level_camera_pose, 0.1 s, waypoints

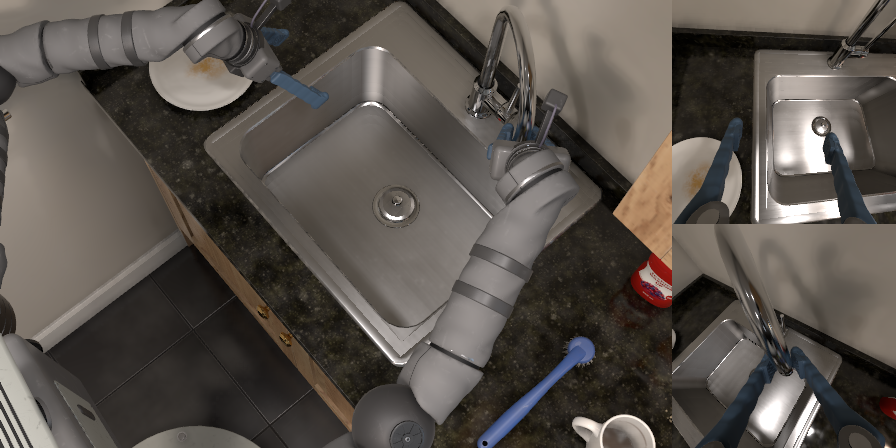R 251 1175 605, 10 74 66, 99 0 -15, 22. L -86 1269 785, 48 84 26, 48 -1 -88, 124. Camera 2320, -2 93 37, 100 2 0
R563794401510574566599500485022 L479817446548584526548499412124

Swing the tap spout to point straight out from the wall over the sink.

R563794401510574566599500485018
